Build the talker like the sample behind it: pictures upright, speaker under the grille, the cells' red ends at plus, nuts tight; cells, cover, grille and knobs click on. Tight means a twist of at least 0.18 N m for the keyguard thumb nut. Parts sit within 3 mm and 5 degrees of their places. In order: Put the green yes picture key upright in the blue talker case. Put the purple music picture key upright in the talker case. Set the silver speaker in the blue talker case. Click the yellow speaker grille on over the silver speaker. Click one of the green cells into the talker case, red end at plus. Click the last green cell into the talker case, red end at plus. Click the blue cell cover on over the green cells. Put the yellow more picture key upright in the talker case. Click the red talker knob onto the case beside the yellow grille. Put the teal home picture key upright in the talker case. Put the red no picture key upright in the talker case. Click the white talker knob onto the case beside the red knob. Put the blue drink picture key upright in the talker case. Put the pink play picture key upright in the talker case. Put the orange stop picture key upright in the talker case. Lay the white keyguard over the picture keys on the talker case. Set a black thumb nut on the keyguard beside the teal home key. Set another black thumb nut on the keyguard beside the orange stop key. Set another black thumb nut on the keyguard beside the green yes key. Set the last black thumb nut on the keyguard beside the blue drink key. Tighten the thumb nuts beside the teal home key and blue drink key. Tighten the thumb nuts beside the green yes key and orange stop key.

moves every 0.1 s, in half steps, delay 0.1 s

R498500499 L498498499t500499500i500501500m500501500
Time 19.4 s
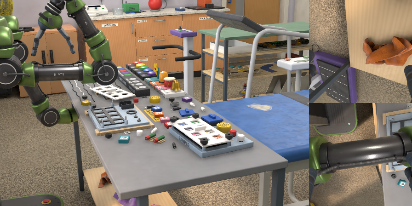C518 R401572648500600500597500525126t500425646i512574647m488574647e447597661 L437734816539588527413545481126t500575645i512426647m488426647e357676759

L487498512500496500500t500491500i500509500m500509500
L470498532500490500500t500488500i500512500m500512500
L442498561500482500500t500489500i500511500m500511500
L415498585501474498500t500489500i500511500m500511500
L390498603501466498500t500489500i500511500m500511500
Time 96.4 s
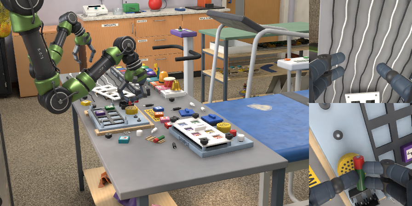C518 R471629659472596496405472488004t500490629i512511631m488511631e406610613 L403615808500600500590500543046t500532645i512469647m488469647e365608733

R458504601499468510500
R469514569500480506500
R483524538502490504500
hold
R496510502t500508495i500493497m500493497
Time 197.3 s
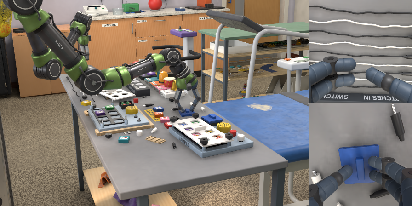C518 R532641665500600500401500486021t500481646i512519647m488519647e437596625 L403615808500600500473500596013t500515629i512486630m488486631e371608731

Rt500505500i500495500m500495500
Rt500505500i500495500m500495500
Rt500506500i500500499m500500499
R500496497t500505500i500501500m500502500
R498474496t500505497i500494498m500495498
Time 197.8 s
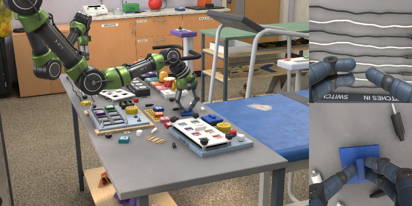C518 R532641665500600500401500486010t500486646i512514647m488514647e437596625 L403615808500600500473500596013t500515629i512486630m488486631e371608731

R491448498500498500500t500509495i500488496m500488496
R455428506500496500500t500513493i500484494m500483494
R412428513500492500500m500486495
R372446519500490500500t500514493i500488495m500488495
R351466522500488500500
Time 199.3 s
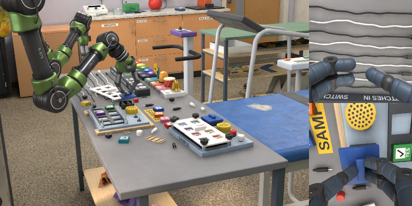C518 R468625678501600500405501468006t500488644i512512646m488512646e402610615 L403615808500600500473500596013t500515629i512486630m488486631e371608731

R497502500500500503500
hold
hold
R497504497
R497510497501502498500
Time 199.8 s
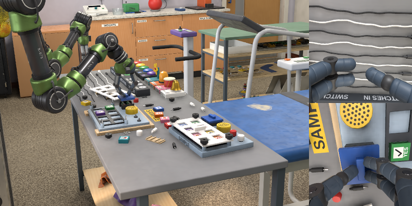C518 R467626678500600500405500468006t500488644i512512646m488512646e401611615 L403615808500600500473500596013t500515629i512486630m488486631e371608731

R497516497
R498516499
R498516499
R498516499
R498514499
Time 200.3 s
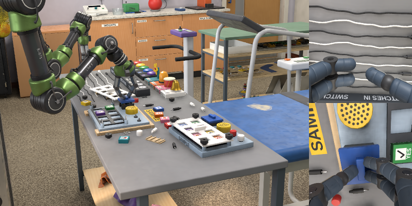C518 R467629679500600500405500469006t500488644i512512646m488512646e400611614 L403615808500600500473500596013t500515629i512486630m488486631e371608731

R498512499
R500508497
R500506497
hold
hold
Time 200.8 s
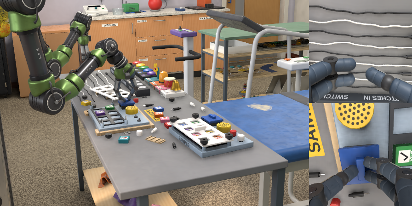C518 R467631679500600500405500469006t500488644i512512646m488512646e399611613 L403615808500600500473500596013t500515629i512486630m488486631e371608731

hold
R498504499t500517492i500484493m500485493
R498508499t500528483i500475487m500475487
R497512497t500534477i500470483m500470483
R497516497t500534476
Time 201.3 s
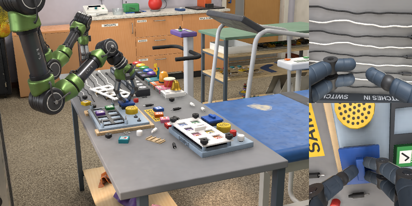C518 R467632679501600500405501469005t500489644i512511646m488512646e399611613 L403615808500600500473500596013t500515629i512486630m488486631e371608731

R498522496
R498526496
hold
hold
R498518499
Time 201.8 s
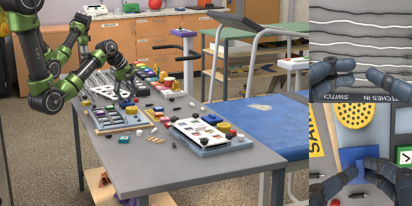C518 R467633679501600501405501469005t500489643i512511645m488511645e399611612 L403615808500600500473500596013t500515629i512486630m488486631e371608731

R497512497
R497506497
R497500497
hold
hold
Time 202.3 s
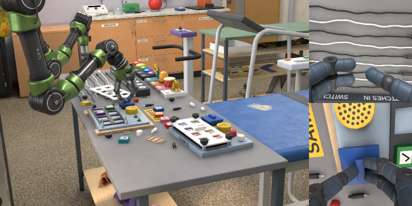C518 R467633679500600500405500469005t500489643i512511645m488511645e399611613 L403615808500600500473500596013t500515629i512486630m488486631e371608731

hold
Lt500503502i500498502m500498502
Lt500515512i500486511m500485511
Lt500537518i500464518m500464518
Lt500550514i500451514m500451514
Lt500543505i500456505m500456505
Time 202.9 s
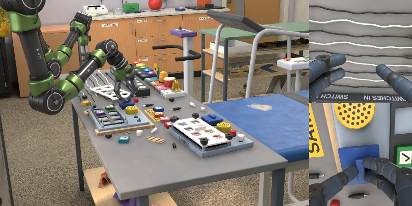C518 R467632679500600500405500469005t500489644i512511645m488511645e399611612 L403615808500600500473500596060t500539645i512462646m488462646e371608731

Lt500525498m500474498
Lt500511497i500488497m500488497
hold
Li500498499
Rt500519490i500485493m500485493
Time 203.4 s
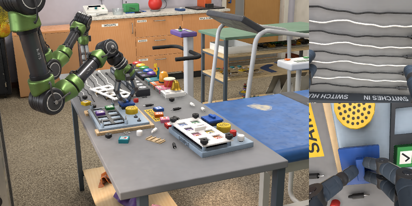C518 R467632679500600500405500469005t500488644i512511645m488511645e399611612 L403615808500600500473500596126t500575645i512426646m488426647e371608731

R498498499t500501500i500499500m500499500
Rt500499500i500501500m500501500
R498498499t500498500i500503500m500503500
R500486494500502500500t500498500i500503500m500503500
R500468484500504500500
R508458454500512500500t500499499
R516464405500524500500t500498500i500502500m500502500
R524476365500538500500t500497501i500503501m500502501
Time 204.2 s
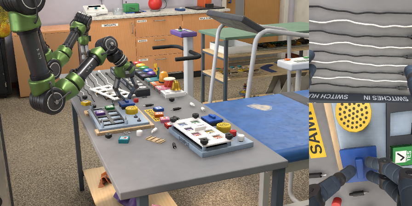C518 R467628676500600500404500471013t500485644i512515646m488515646e399611613 L403615808500600500473500596126t500575645i512426646m488426647e371608731

R526484342500546500500m500503501
R527486338500552500500t500498501
R527486338500556500500i500501500
R527484338497558500500t500499500i500501500
R528484336497560500500
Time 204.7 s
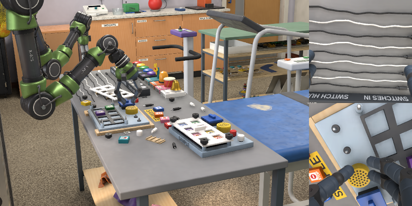C518 R472624647500600501400500501018t500482645i512517647m488518647e392612604 L403615808500600500473500596126t500575645i512426646m488426647e371608731

R528486336497562500500
R528486336498564499500
R528486336498564499500
R528484336497562500500
R529484335497562500500
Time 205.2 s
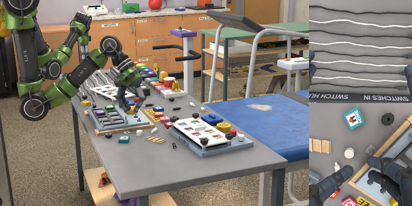C518 R477621608500600501413500550020t500481645i512518647m488518647e391612603 L403615808500600500473500596126t500575645i512426646m488426647e371608731

R529484335497560500500
R528486336497558500500
R528486336497556500500
R527486344497550500500
R525486358497542500500
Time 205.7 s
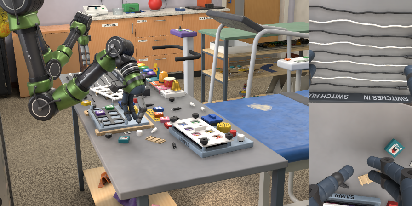C518 R482618576500600501440499580020t500481645i512518647m488518647e403611600 L403615808500600500473500596126t500575645i512426646m488426647e371608731

R520488385497532500500
R514490414498524499500
R509494444498516499500
R504496471
hold
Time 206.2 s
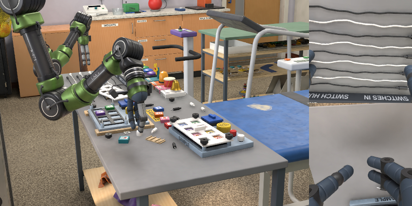C518 R486616549500600501465499594020t500481645i512518647m488518647e414608592 L403615808500600500473500596126t500575645i512426646m488426647e371608731

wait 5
R497500500
hold
hold
hold
R497496500 L498496499
R497490500e503490500 L498490499e500490500
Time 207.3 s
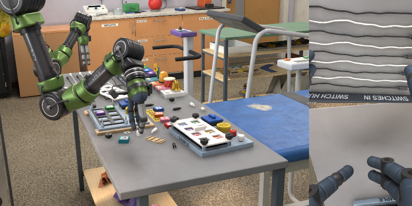C518 R486615548500600500466500594020t500481645i512518647m488518647e415608592 L403615808500600500473500596126t500575645i512426646m488426647e371608731

R500478500e503478500 L498478499e500480500
R500466500e502464501 L497466500e500466500
R498456499e503456500 L497456500e500456500
R497444500e504450498 L497446500e502450504
R497438500e507448498 L498438499e503448505
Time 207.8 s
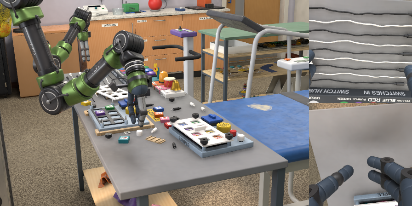C518 R486609548500600500466500594020t500481645i512518647m488518647e415603592 L403608808500600500473500596126t500575645i512426646m488426647e371603731

R498442499e504448498 L498440499e503448505
R498448499e503448500 L498446499e502448501
R498446499e503448500 L498446499e502448501
R497448500e500448500 L497450500e500448500
R497448500e500448500 L497448500e500448500
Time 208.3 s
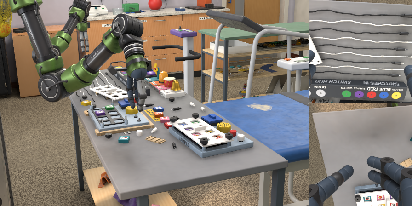C518 R486598548500600500466500594020t500481645i512518647m488518647e416592592 L403597808500600500473500596126t500575645i512426646m488426647e371592731

R497448500e500448500 L497448500e500448500
R498446499e503448500 L498446499e502448501
R498448499e503448500 L498448499e502450501
R498452499e500450500 L498452499e500450500
R498452499e500450500 L498450499e500450500
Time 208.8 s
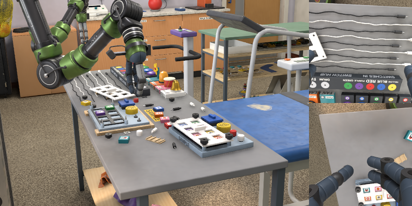C518 R486585548500600500466500594020t500481645i512518647m488518647e416580592 L403584808500600500473500596126t500575645i512426646m488426647e371580731

R498450499e500450500 L498450499e500450500
R497448500e503450500 L497448500e502450501
R497448500e503450500 L497450500e502450501
R497450500e500450500 L497452500e500450500
R498448499e501448498 L498448499e500450500
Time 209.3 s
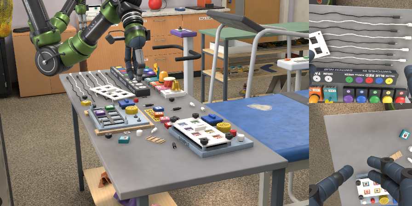C518 R486574548500600500466500594020t500481645i512518647m488518647e416569592 L403573808500600500473500596126t500575645i512426646m488426647e371569731

R498450499e500448500 L498450499e500450500
R498450499e500450500 L498450499e500450500
R498452499e500450500 L498452499e500450500
R497458500e496452502 L497456500e498452496
R497468500e495456503 L497466500e497456495
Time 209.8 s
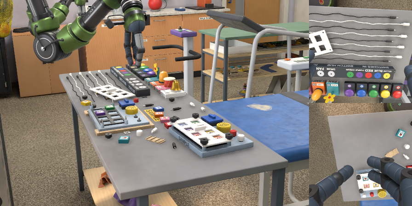C518 R487564548500600500466500594020t500481645i512518647m488518647e416558592 L403563808500600500473500596126t500575645i512426646m488426647e371558731

R497480500e496472502 L497480500e498472496
hold
hold
hold
L504512477500492500500
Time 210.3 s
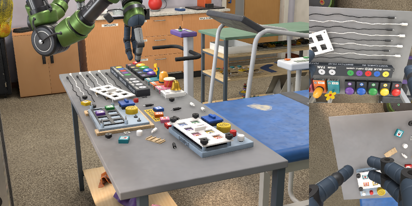C518 R486560548500600500466500594020t500481645i512518647m488518647e415553592 L403559808500600500473500596126t500575645i512426646m488426647e371552730

L508530451498484499500
L512556415498474499500
R497498497 L516572392498470499500
L521584375500468500500
L522588371500472500500
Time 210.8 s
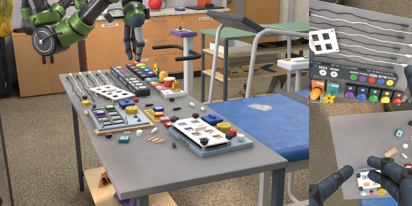C518 R486560548500600500466500594020t500481645i512518647m488518647e415553592 L405570793500600499458501591126t500575645i512426646m488426647e367555720

L523590369500478500500
L523592369499486502500
L525592371497494503500
L526592372497506503500
R497498500 L526592372496518505500
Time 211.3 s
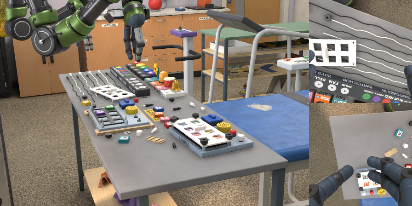C518 R486560547500600500466500594020t500481645i512518647m488518647e415553592 L410590764499600500447499585126t500575645i512426646m488426647e352556704

L528594370493534505500
L529594372492552506500
L529592372492570506500
L524586375492588503500
L516582381490600499500
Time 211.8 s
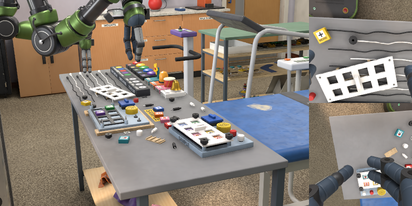C518 R486560547500600500466500594020t500481645i512518647m488518647e415553592 L416611735493600499479499598126t500575645i512426646m488426647e339555704

L511574393491606495500
L509566404492608491500
L508558420494600489500
L507550434495586488500
L505544457495558490500
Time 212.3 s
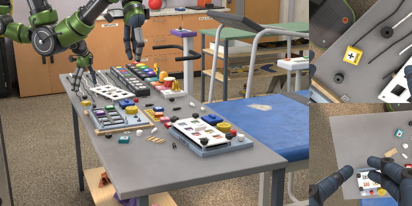C518 R486560547500600500466500594020t500481645i512518647m488518647e415553592 L418626714495600500554503584126t500575645i512426646m488426647e328552712

L503538476495534493500
L502526491
hold
hold
hold
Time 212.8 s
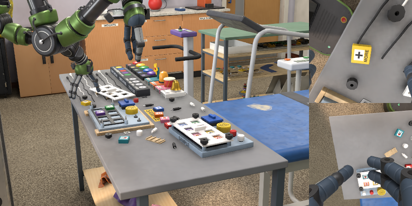C518 R487560547500600500466500594020t500481645i512518647m488518647e415553592 L418632709498600498570502571126t500575645i512426646m488426647e326551714

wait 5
L497502503t500491500i500509500m500508500
L496504502501502498500t500488500i500513500m500512500
L496508502t500488500i500512500m500511500
L496508502t500489500i500511500m500511500
L496510502t500489500i500512500m500511500
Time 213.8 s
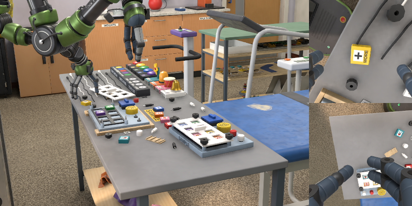C518 R487560547500600500466500594020t500481645i512518647m488518647e415553592 L418633709499600499571502571107t500562646i512439647m488438647e326551714

L496510502t500489500i500512500m500511500
L496510502t500489500i500512500m500511500
L499510502t500489500i500512500m500511500
L499510502t500489500i500512500m500511500
L496512502t500489500i500512500m500511500
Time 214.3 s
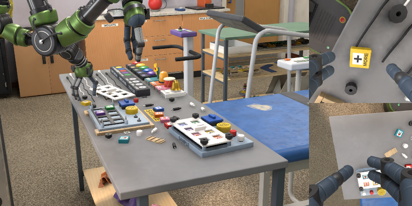C518 R487560547500600500466500594020t500481645i512518647m488518647e415553592 L418635710499600499571502571076t500547646i512455647m488453647e326551714

L496512502t500488500i500511500m500512500
L496512502500502500500t500494500i500505500m500510500
L497510500t500495500i500504500m500505500
L497510500t500496499i500503499m500502499
L497510500t500487497i500510498m500508498
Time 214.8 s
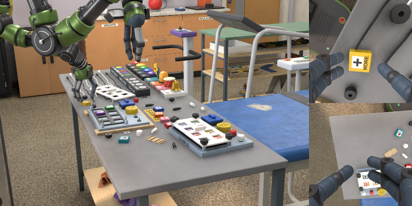C518 R487560547500600500466500594020t500481645i512518647m488518647e415553592 L418638710499600499571502570048t500534646i512468647m488468647e327551714

L499510502t500496499i500503499m500504499
L499510502t500502501i500499501m500500501
L499508502i500496501m500497501
L498508499t500503501
L498506499
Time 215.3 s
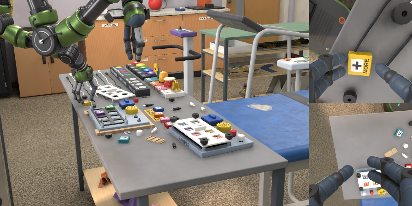C518 R487560547500600500466500594020t500481645i512518647m488518647e415553592 L418641710499600499571502570043t500531646i512471646m488471647e327551713

L498506499
hold
L499502502
hold
L497502500
hold
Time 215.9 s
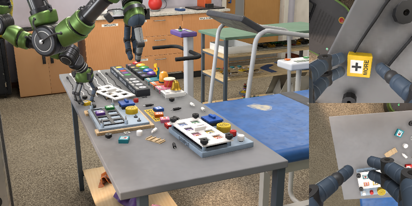C518 R487560547500600500466500594020t500481645i512518647m488518647e415553592 L418642710499600499571502570044t500531646i512470646m488470647e328552713

L497500500
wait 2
L497502500t500495500i500505500m500505500
L497504500
Lt500495500m500505500
Lt500495500i500505500m500505500
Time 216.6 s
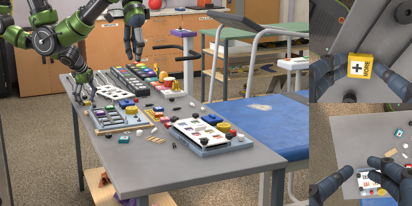C518 R487560547500600500466500594020t500481645i512518647m488518647e415553592 L418643710499600499571502570036t500527646i512474646m488474647e328552713

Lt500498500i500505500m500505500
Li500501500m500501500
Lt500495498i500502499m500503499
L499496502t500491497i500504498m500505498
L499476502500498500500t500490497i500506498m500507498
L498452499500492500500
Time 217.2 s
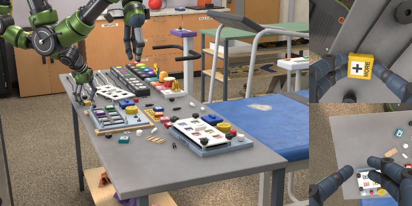C518 R487560547500600500466500594020t500481645i512518647m488518647e415553592 L418642710499600499571502570032t500524645i512475646m488475647e328552713

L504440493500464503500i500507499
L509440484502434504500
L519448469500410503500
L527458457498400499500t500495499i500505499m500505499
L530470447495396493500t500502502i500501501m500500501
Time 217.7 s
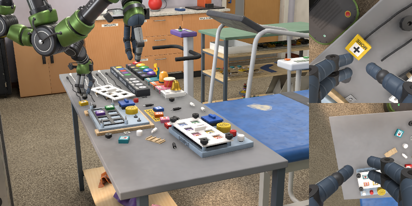C518 R486560547500600500466500594020t500481645i512518647m488518647e415553592 L419631708498600498545502589018t500517643i512481645m488481645e332553714

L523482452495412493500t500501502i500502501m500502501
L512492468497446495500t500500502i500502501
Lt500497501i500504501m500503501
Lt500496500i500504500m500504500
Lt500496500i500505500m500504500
